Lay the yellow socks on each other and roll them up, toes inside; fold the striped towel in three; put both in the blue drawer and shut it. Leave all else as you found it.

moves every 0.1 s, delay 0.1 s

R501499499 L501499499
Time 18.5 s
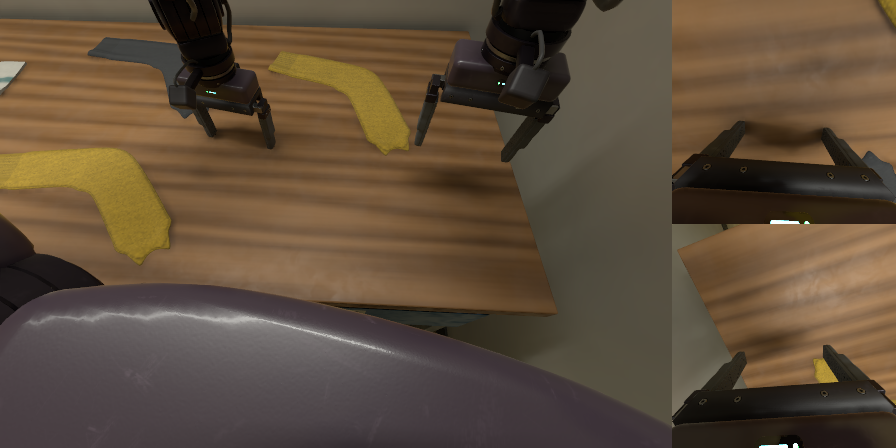C562 R548577319500600500403500525110e572480245 L458599346500600500403500525110e403515298 E515562

E491496
E469488
L500499499 E448480
E441477
E457483
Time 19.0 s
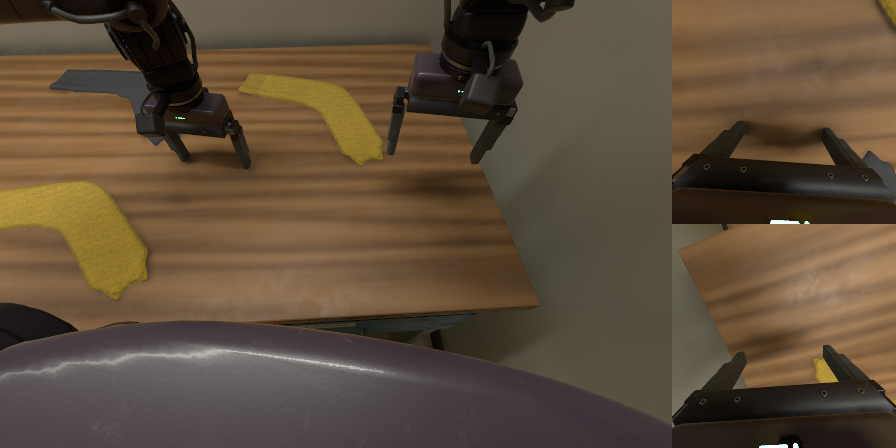C558 R532578325500600500400500508110e569481256 L439600336500600500400500508110e393516279 E505558

hold
hold
hold
hold
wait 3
R501498499 L501497499
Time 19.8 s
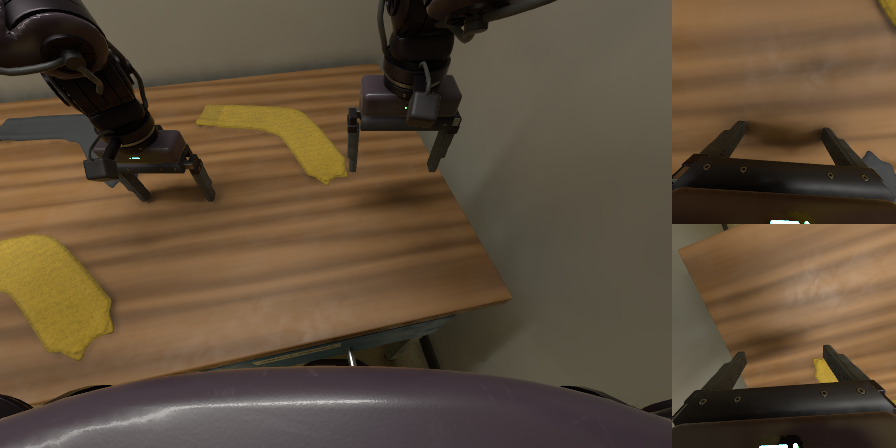C556 R524579327500600500400500500110e567482260 L431601330500600500400500500110e390517270 E500556

R501494499e499495502 L501493499e501494502
R501489499e499489503 L501489499e501489502
R501485499e499485503 L501485499e501485502
R501482498e499483503 L501482499e501482502
R500478499e499480502 L501478499e501479501
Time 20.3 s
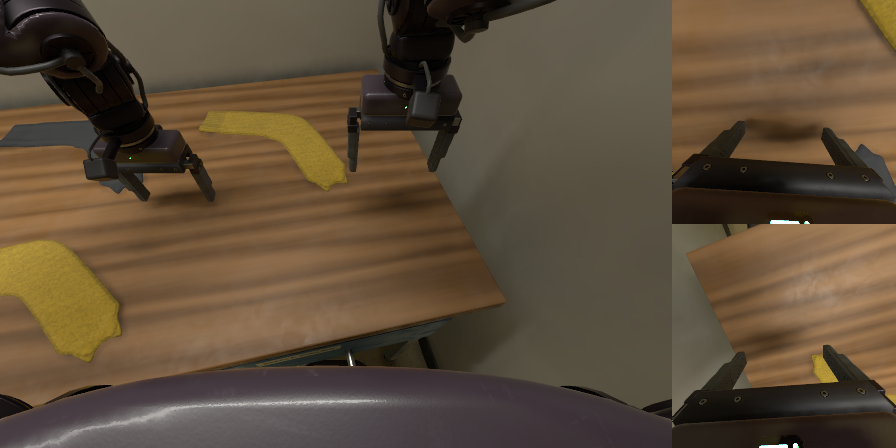C556 R525579327500600500400500500110e567483260 L431601330500600500400500500110e390518270 E500556

R501475499e499479500 L501474499e502477501
R501474499e499479500 L500474499e502478501
R501478499e499480502 L500477499e501479502
R501479499e499480502 L501478499e501479502
R501479499e499480502 L501479499e501479502
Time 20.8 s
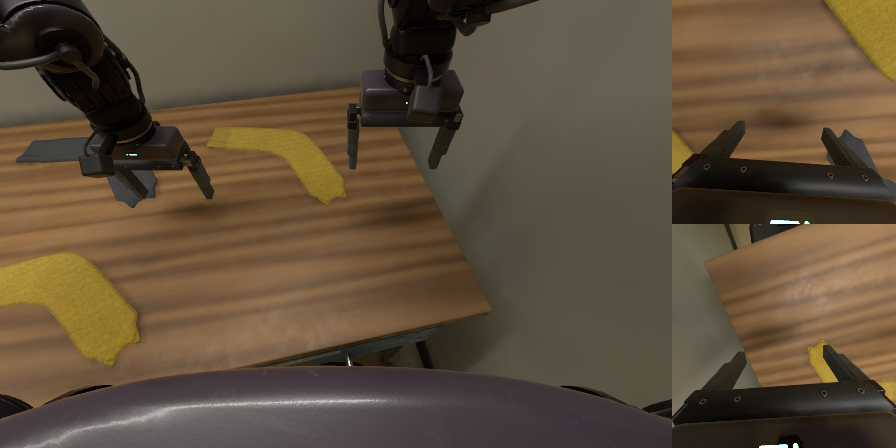C556 R524578327500600500400500500110e567482260 L431599330500600500400500500110e390517269 E500556

R501478499e499480502 L501478499e501479502
R501480499e499480503 L501479499e501480502
R501479499e499480502 L501479499e501479502
R501478499e499480502 L501478499e501479502
R501479499e499480502 L501479499e501479502
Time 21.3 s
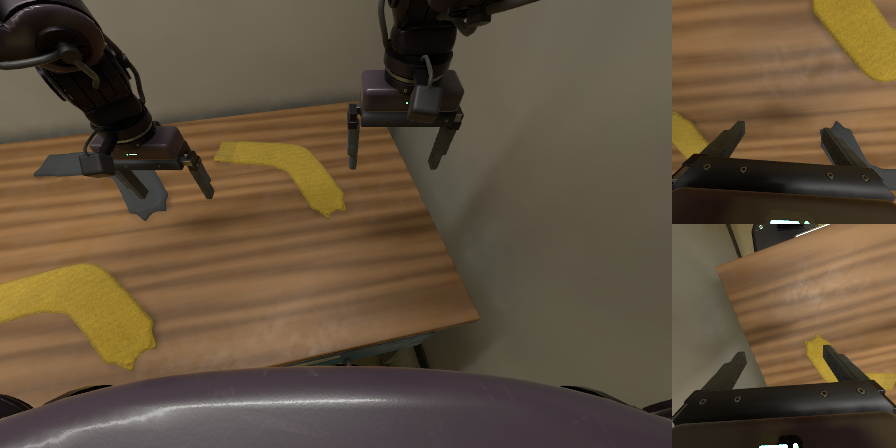C556 R524577327500600500400500500110e567481259 L431599330500600500400500500110e390516269 E500556

R501479499e498480502 L501479498e501479502
R501480499e498480503 L501479498e501479502
R501479499e499480503 L501478499e501479502
R501478499e499480502 L501478499e502479502
R501479499e499481502 L501479499e502479502
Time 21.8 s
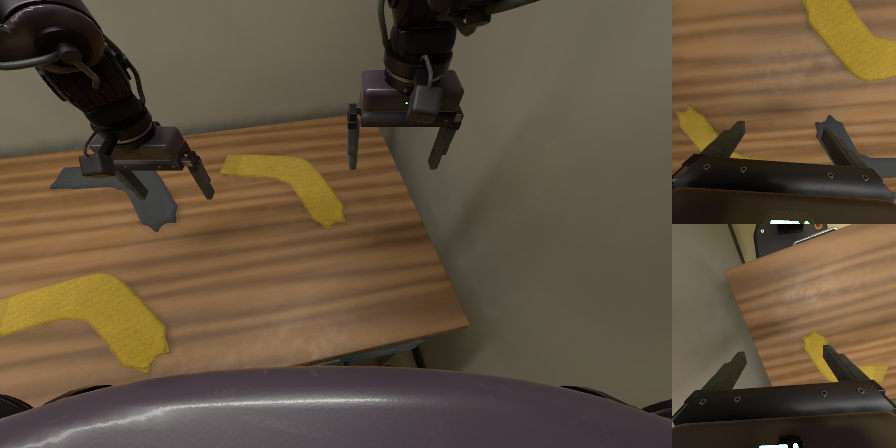C556 R524577327500600500400500500110e567481259 L431599330500600500400500500110e390516269 E500556

R501480499e499481502 L501480499e501480502
R501481498e499481503 L501481499e501481502
R501481499e499481503 L500480499e501480502
R501480499e499481502 L500479499e501480502
R501480499e499481502 L501479499e501480502
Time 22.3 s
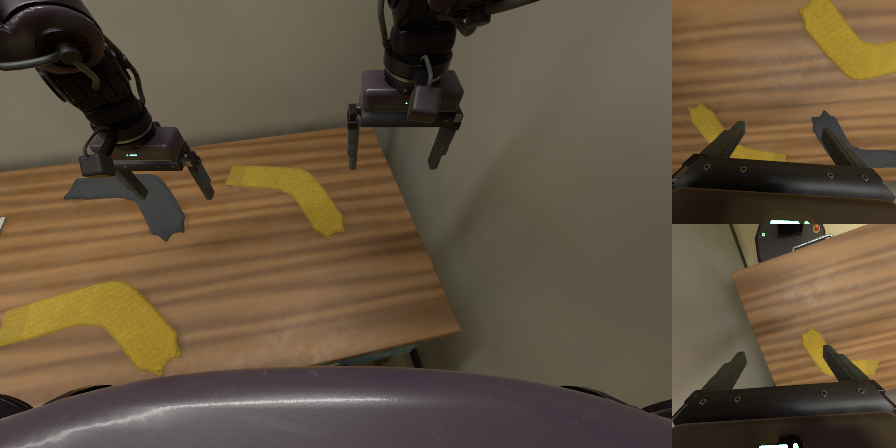C556 R524577327500600500400500500110e567481259 L431599330500600500400500500110e390516269 E500556

R501480498e499481502 L502480498e501480502
R501480499e499481502 L501480498e502480502
R502480499e499481502 L501480499e501480502
R502480499e499481503 L501480499e501480503
R501482499e499481504 L501481499e501480503
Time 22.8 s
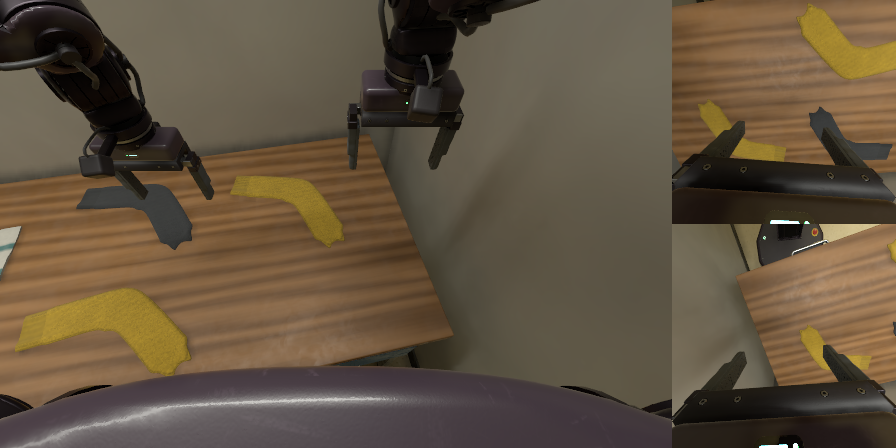C556 R525577326500600500400500500110e567482259 L431600330500600500400500500110e390517269 E500556

R501486499e498482505 L501485499e501481503
R501490498e498487505 L501489499e501487503
R501494498e499494503 L501494499e501494503
hold
hold
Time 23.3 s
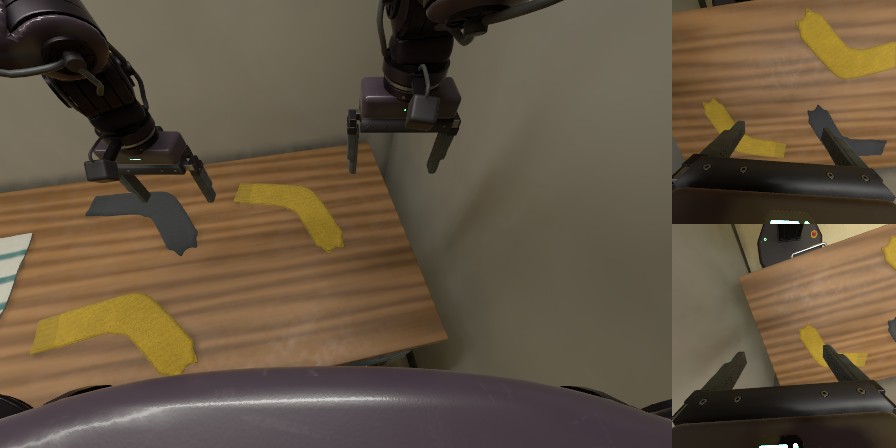C556 R524579326500600500400500500110e567482260 L431601330500600500400500500110e390517269 E500556

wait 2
R501499500
R501502504501503500500
R501507512502507499500
R501512522503512498500
R501518530504517497500e487512530
